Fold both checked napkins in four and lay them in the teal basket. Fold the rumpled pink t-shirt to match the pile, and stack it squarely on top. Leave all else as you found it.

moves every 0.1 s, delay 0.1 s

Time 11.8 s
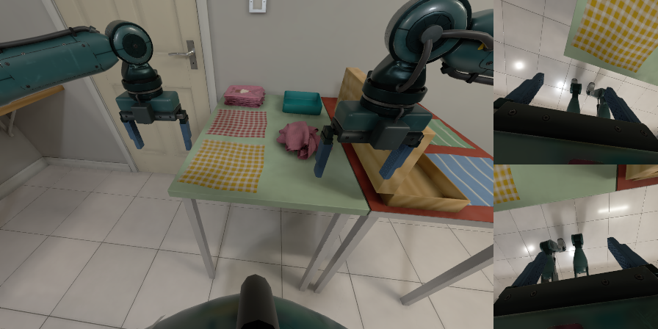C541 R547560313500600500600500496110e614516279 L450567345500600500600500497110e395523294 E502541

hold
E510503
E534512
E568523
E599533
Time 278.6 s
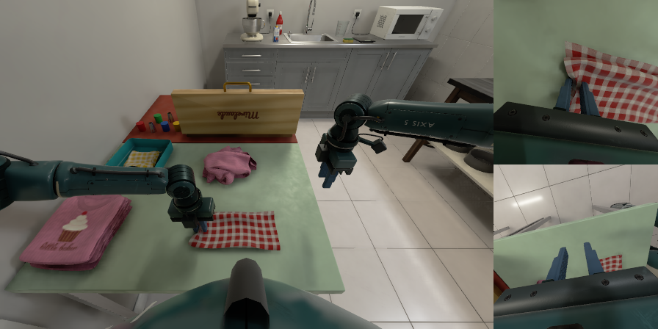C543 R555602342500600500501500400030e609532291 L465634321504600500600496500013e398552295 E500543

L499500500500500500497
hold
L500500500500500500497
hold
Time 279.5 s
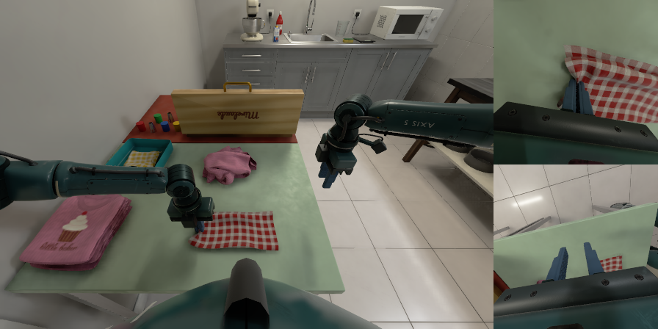C543 R555602342500600500501500400030e609532291 L465634321504600500600496500003e398551294 E500543

L504489500500500502505
L506485501500500503500
L507484500500500503500
L509483500500500503505
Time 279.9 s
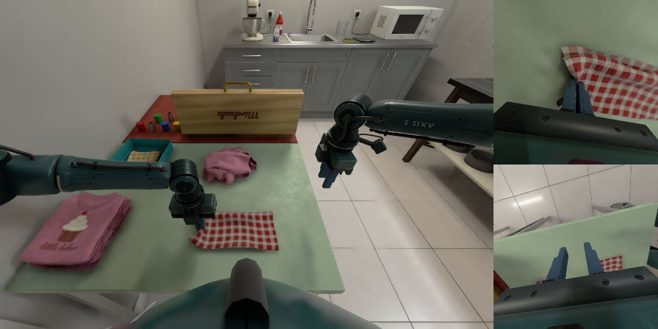C543 R555602342500600500501500400030e609532291 L467629321501600500600499500004e399550296 E500543

L511482500500500503500
L514482500500500504500e516488511
L517482500500500504500
L519483500500500504500
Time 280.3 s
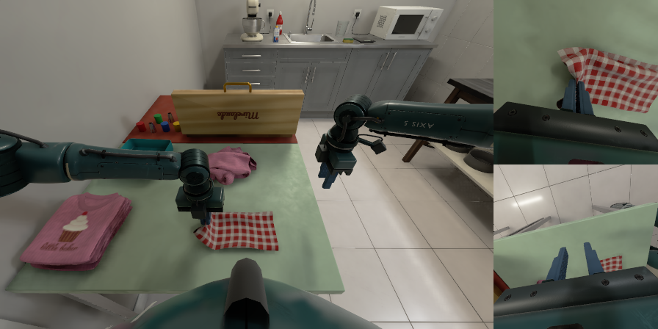C543 R555603342500600500501500400030e609532291 L472623321496600500600504500004e404547299 E500543

L521484500500500504500
L523485500500500504500
L525488500500500505500
L527491500500500505500
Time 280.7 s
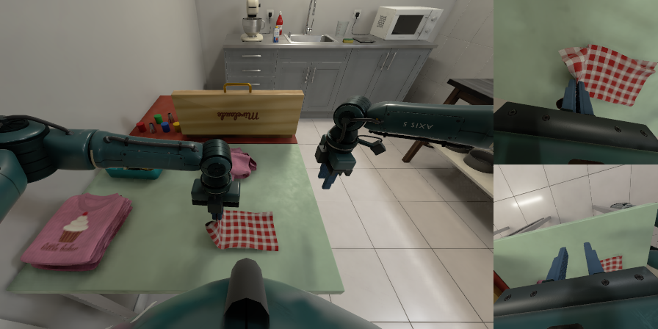C543 R555603342500600500501500400030e609532291 L481616321490599500599510500004e413544304 E500543

L528494500500500504500
L528498500500500504500
L528501500500500505500
L528505500500500505500e537501505
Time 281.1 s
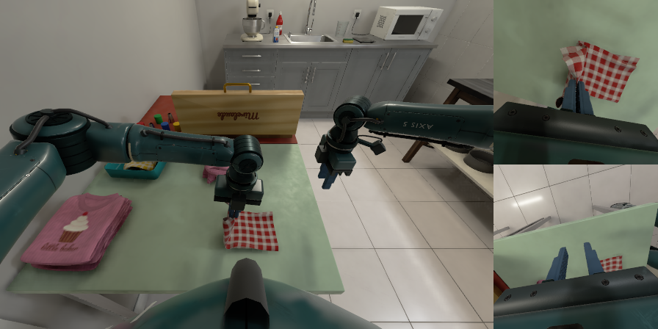C543 R555603342500600500501500400030e609532291 L493614321483599500599517500004e427543309 E500543

Re500503500 L526508500500500504500
L523511500500500504500
L522513499500500504500
L520514500500500504500
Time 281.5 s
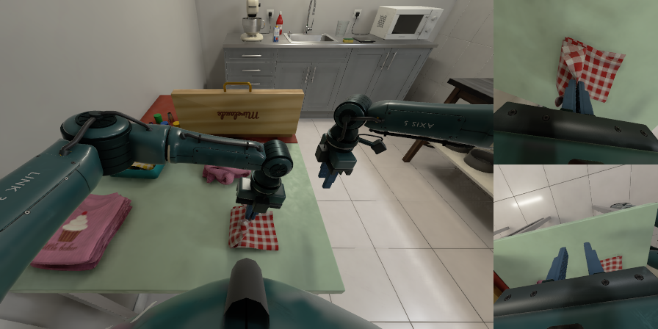C543 R555602342500600500501500400030e609532291 L503617321476597500597524501004e442544310 E500543

L518516500500500504500
L514517500500500504500
L512517500501500503500
L510516500501500503500
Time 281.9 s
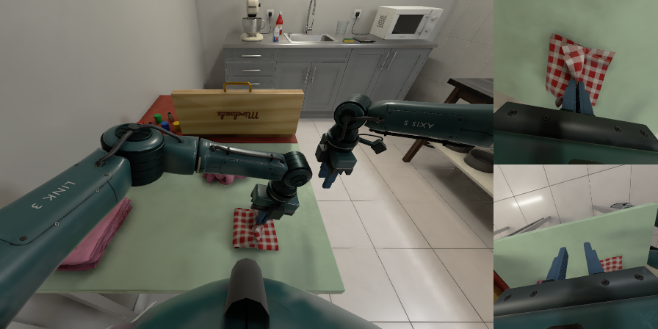C543 R555602342500600500501500400030e609532291 L510624321470595500595530501004e454549309 E500543

L508515500500500503500e517507494
L506514500e514507495
L505512500500500502500e510505495
L502508499
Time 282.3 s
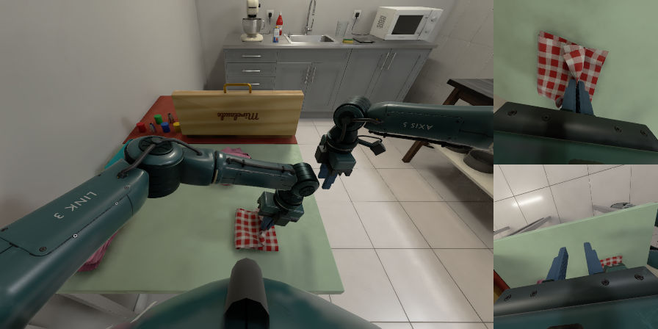C543 R555603342500600500501500400030e609532291 L514631321467594500594533501004e462554307 E500543

L501502500
hold
R500500500
L500500500500500500510
L500499500500500500506
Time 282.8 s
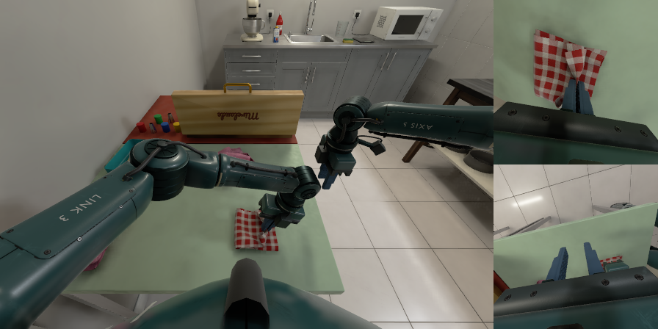C543 R555603342500600500501500400030e609532291 L514632321466594500594534501004e463555306 E500543

L501499500500500500514
L502499500
L503499500500500500507
L506498500500500497500
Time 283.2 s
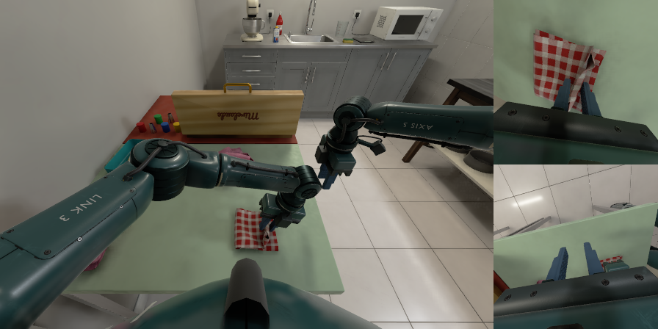C543 R555603342500600500501500400030e609532291 L515632321466594500594534501022e464555306 E500543

L509498500500500493500
L512497501500500491500
L513497500500500491504
L512497500500500491500
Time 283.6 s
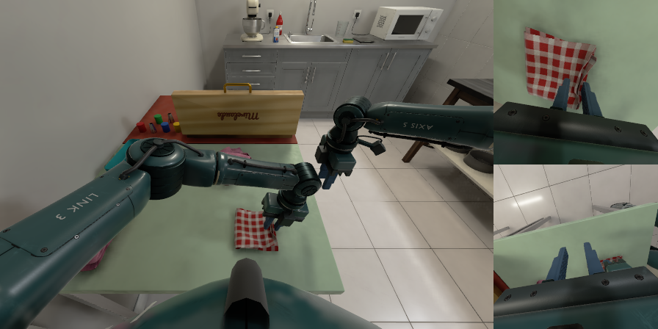C543 R555603342500600500501500400030e609532291 L519631321475597500597525501026e462554306 E500543

L509496500500500492506
L504493501500500493500
L499491501500500494506
L495487500500500494500
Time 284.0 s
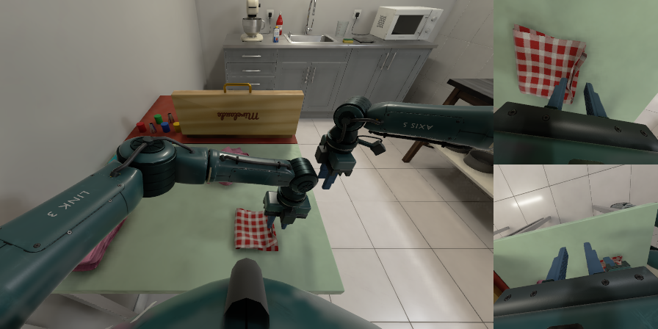C543 R555603342500600500501500400030e609532291 L522628321486599500599514501036e458554307 E500543

L492484500500500494506
L488481500500500495500e475487505
L485478500500500495506
L482475500500500495500
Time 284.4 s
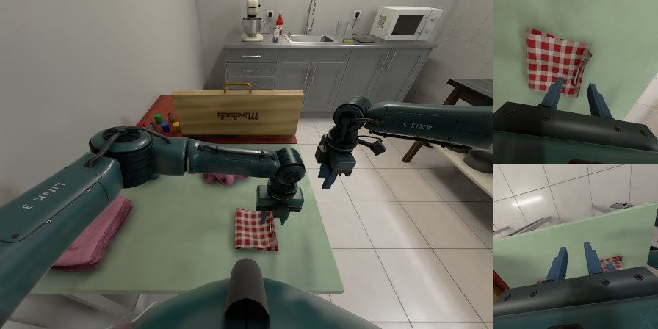C543 R555603342500600500501500400030e609532291 L518621321495600500600505501048e449551309 E500543

L480476500500500495500
L487485500
L495495500
hold
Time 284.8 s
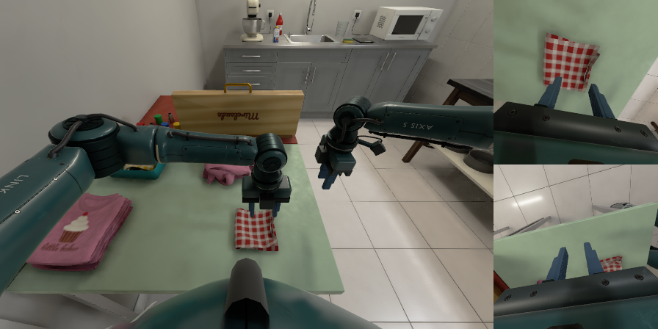C543 R555603342500600500501500400030e610532291 L512613321500600500600500501050e438546310 E500543

hold
L495512500
L490524500
L488529501
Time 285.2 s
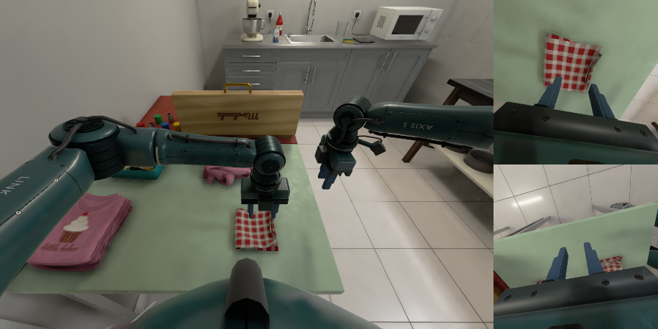C543 R555603342500600500501500400030e609532291 L510616321500600500600500501050e437547310 E500543

L489526501
L491522500e494508498
L494520500e498505499
L497516500e500506499
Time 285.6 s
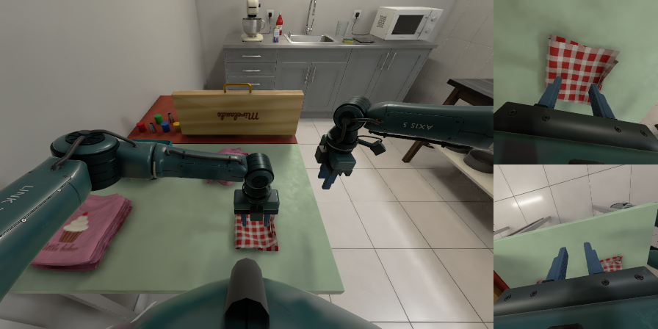C543 R555603342500600500501500400030e609532291 L506627321500600500600500501050e434552309 E500543

L498514500
L499512500
L499511500
L500508500
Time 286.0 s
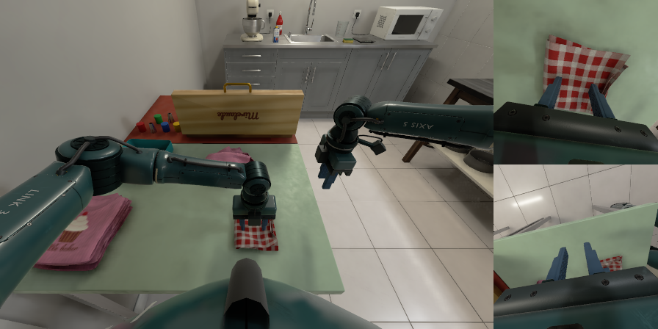C543 R555603342500600500501500400030e609532291 L505632321500600500600500501050e434555308 E500543

L500506500
L500503500
hold
hold
L500501499
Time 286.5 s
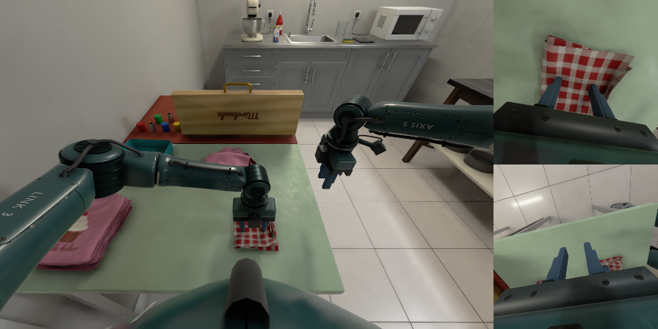C543 R555603342500600500501500400030e609532291 L505634321500600500600500501050e434556308 E500543

L500501498
L499501495
L499501492
L498501488
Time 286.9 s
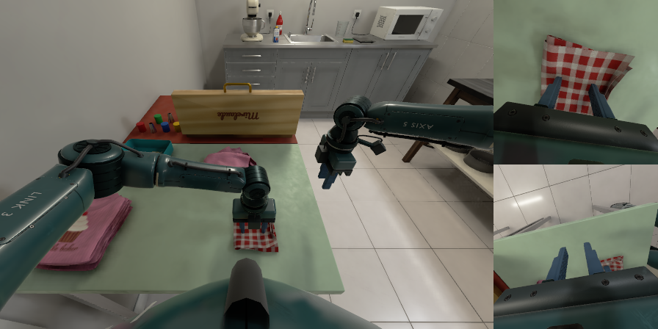C543 R555603342500600500501500400030e609532291 L505634320500600500600500501050e434556308 E500543

L498501484
L497501480
L497501478
L496501475
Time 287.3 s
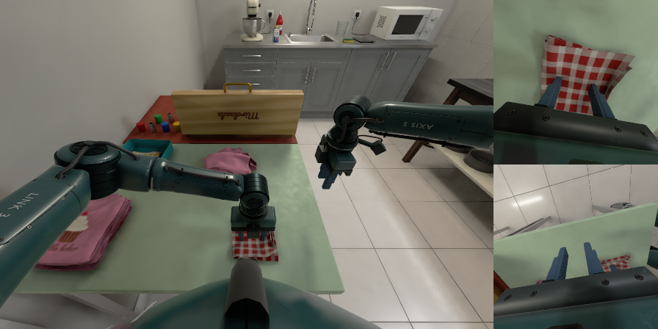C543 R555603342500600500501500400030e609532291 L504634313500600500600500501050e433557307 E500543

L496501474e496500499
L496501473e496501499
L496501472e497502499
L496501473e497503499
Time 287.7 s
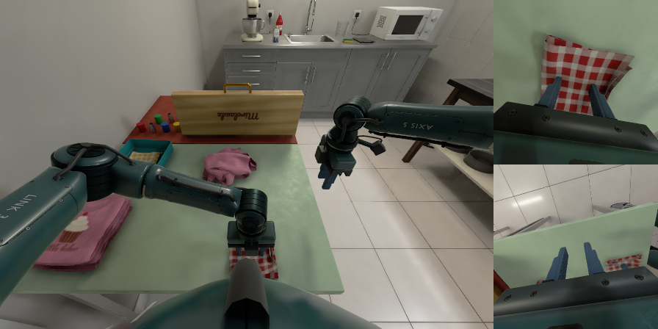C543 R555603342500600500501500400030e609532291 L503635303500600501600500501050e431557307 E500543

L496501474e498503499
L497501476e499503499
L497501477
L497501481
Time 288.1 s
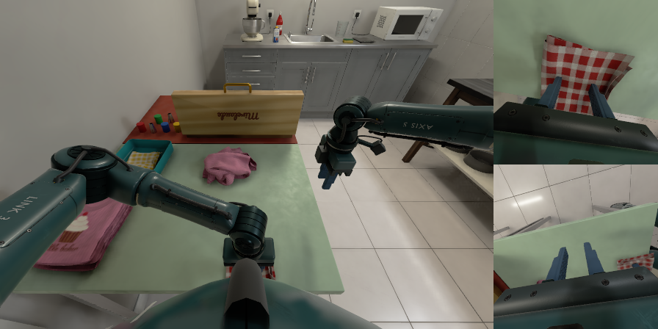C543 R555603342500600500501500400030e609532291 L501635292500600500600500501050e430559307 E500543

L497501484
L498501489
L499501492
L500499496
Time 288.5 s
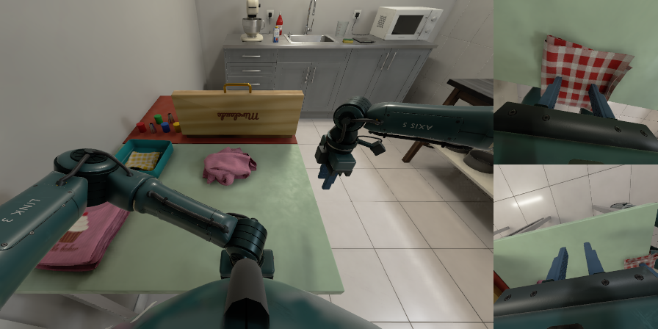C543 R555603342500600500501500400030e609532291 L500635287500600500600500501050e430560306 E500543

L500497499500501500500
L500492501500507500500
L499487503500512500500
L499481506500515500500
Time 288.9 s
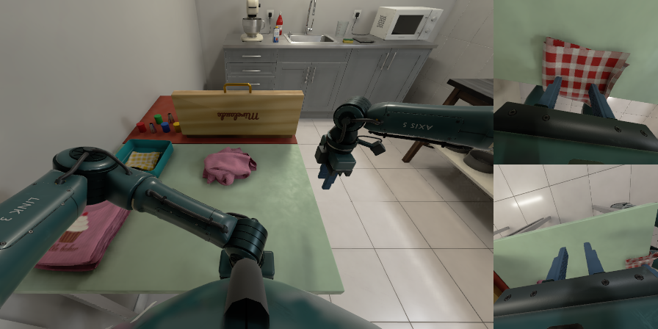C543 R555603342500600500501500400030e609532291 L500633286500600500600500494050e430559306 E500543

L498476508500516500500
L497470511500516500500e495474504
L497468511500515500500e494474503
L498479507500509500500e494482502
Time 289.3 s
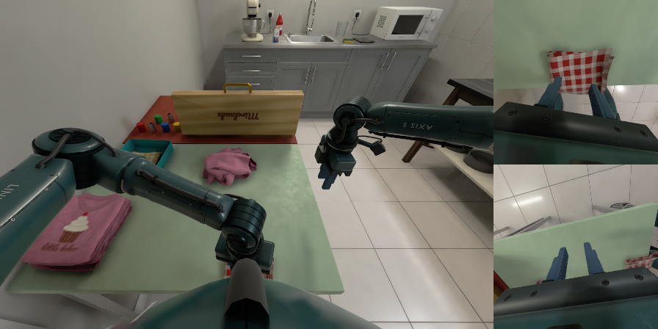C543 R555603342500600500501500400030e609532291 L499622290500600500596500472050e428551308 E500543

L500493503500503500500
hold
hold
B499500500
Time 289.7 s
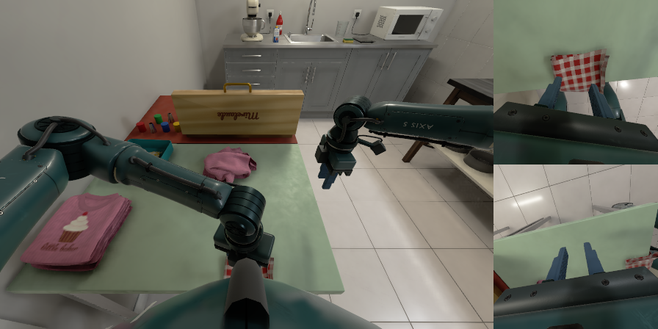C543 R555603342500600500501500400030e609532291 L499618291500600500594500466050e427546308 E500543

B493500500
L500500499 B481500500
B467500500
B455500500
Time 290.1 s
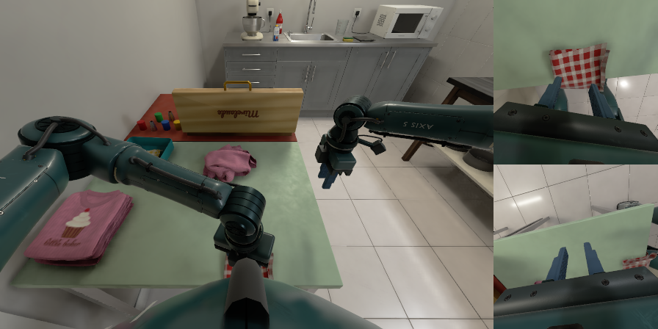C544 R555603342500600500501500400030e609532292 L499618291500600500594500467050e427546309 E500543

B446500499
B440500499
B436500499
B436500500
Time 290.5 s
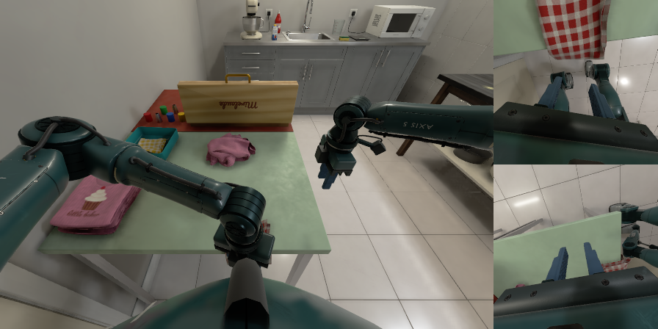C543 R555603342500600500501500400030e609532294 L499618291500600500594500467050e427546312 E500543

B439500500
B446500500
B454500499
B466500499
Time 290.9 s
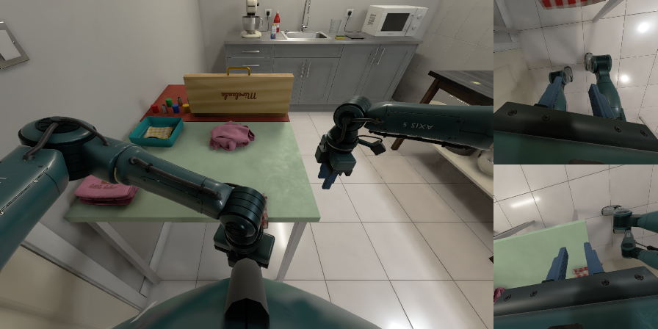C543 R555603342500600500501500400030e609532294 L499618291500600501594500467050e427546311 E500543

B479500500
B492500500
hold
hold
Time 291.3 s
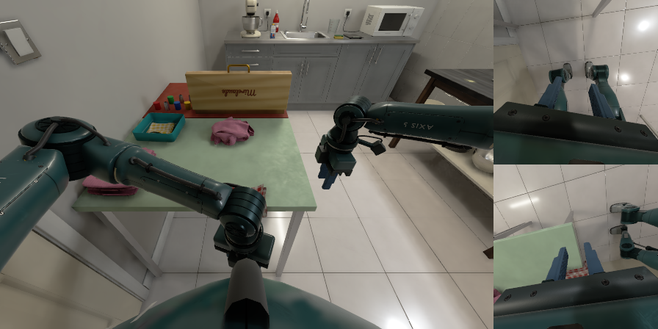C543 R555603342500600500501500400030e609532291 L499618291500600501594500467050e428546309 E500543

hold
hold
hold
hold
L501501506505506502500
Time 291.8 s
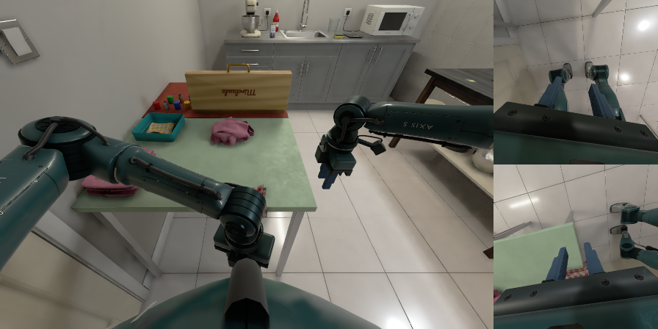C543 R555603342500600500501500400030e609532291 L499618291500600500594500467050e427546308 E500543

L501501512509511504503
L501501515511514505500
L501502515511514504500
L501503514511514504500
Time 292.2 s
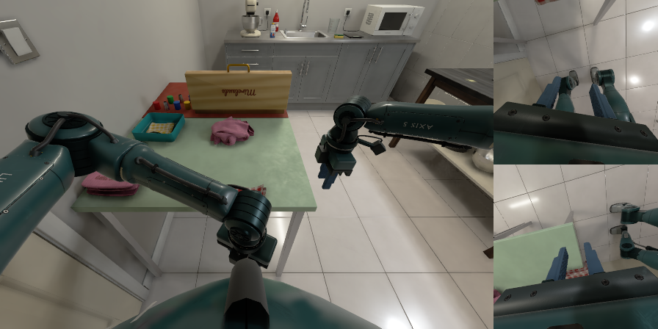C543 R555603342500600500501500400030e609532291 L499618295496599511589508455053e431544309 E500543

L501503514512513504500
L501503514512513505500
L501503513511514505504
L501503513511514504500
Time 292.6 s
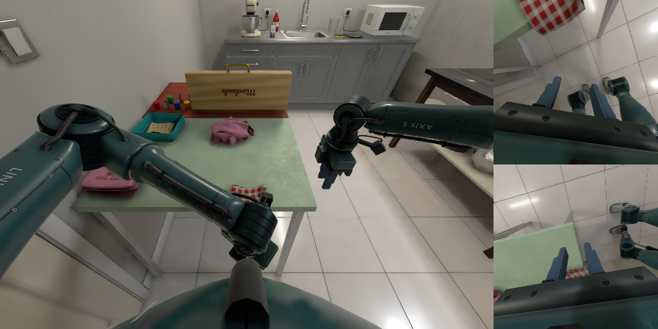C543 R555603342500600500501500400030e609532291 L500620301494596528577522441053e436541310 E500543

L501503513511514504505
L501504513511513504500e512493500
L501504513511513504500
L501504512512514504500
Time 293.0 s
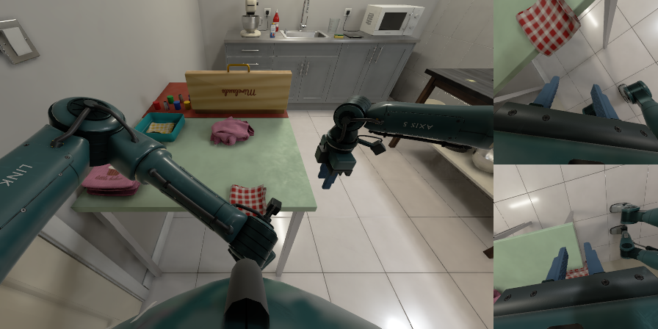C543 R555603342500600500501500400030e609532291 L500621307495589544562537431059e441539310 E500543

L501504512512513505503
L501505511512510506500
L501506512513507507500
L500506512513505508500
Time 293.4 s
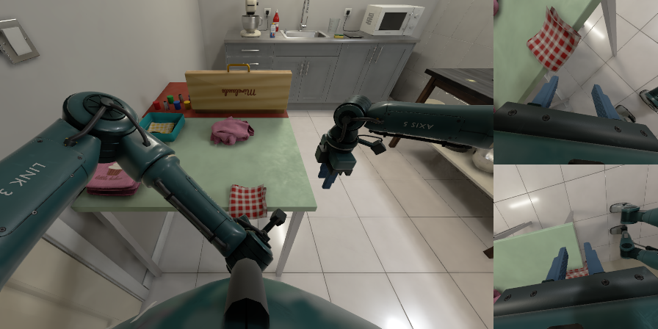C543 R555603342500600500501500400030e609532291 L500623312499580560546554429062e446538310 E500543

L500506511513505508500
L500507511514505508500e519513497
L500507511514505508504e513519497
L500508511513505508500e508525496
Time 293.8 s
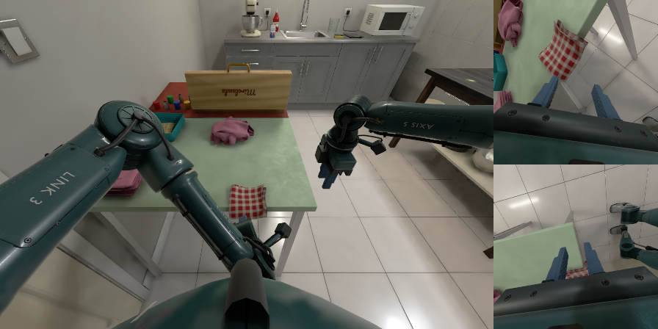C543 R555603342500600500501500400030e609532291 L500626317495566575533571438062e455542309 E500543

L500508511513506508505e505524496
L500508511514506508500e505525495
L500509510514505508507e505526494
L500510510513505508500e504526493
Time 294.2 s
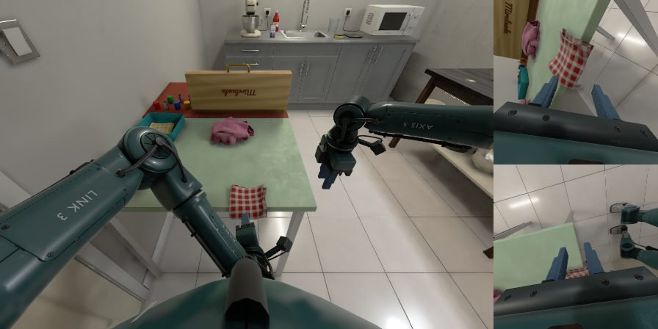C543 R555603342500600500501500400030e609532291 L501629322495550587519586452065e458552308 E500543

L500509510513505508500e503523493
L500509510514506508500e502524492
L500509508513505508500e501523492
L500506505508503505500e500516494
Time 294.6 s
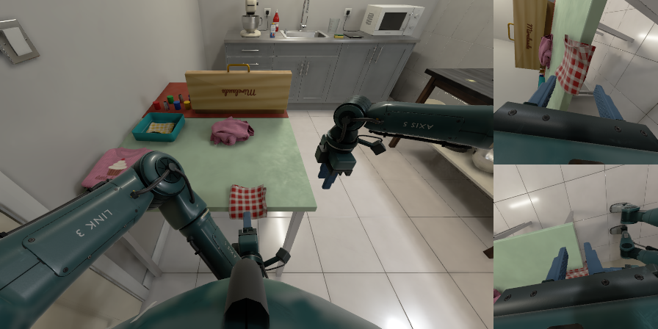C543 R555603342500600500501500400030e609532291 L501633326498531595505595469069e459562305 E500543

hold
hold
hold
hold
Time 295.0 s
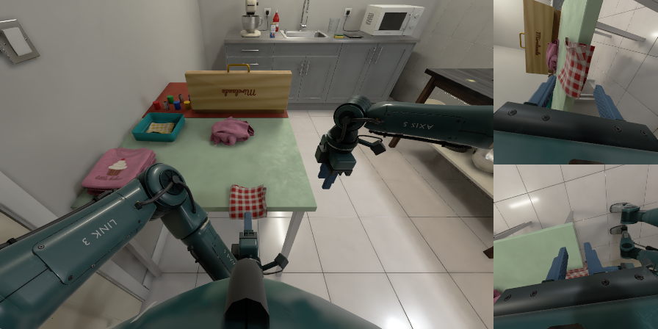C543 R555603342500600500501500400030e609532291 L501634327499524597500597476069e459567303 E500543

hold
L499500501
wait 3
L500503503500500500505
L500506506e495505499
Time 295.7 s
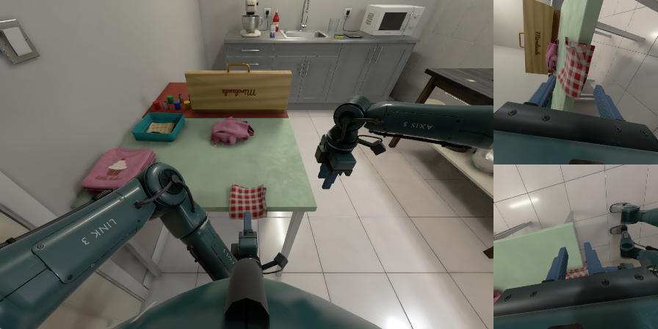C543 R555603342500600500501500400030e609532291 L501634328499524597500597476069e459566303 E500543

L500505508e492506499
L500502509e491504500
L500500511e491502501
L500500513e491502501
